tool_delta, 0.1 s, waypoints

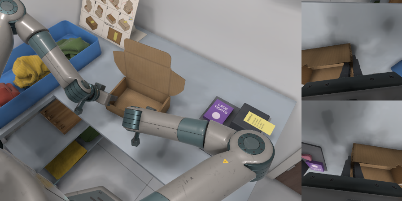R 11 792 482, 30 82 49, -86 1 51, 8. L -196 795 604, 30 82 49, -86 1 51, 9. Base. Camera 828, -2 81 59, 100 3 0

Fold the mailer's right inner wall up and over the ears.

R500499499500500499492 L499500502499500500491 B500500500
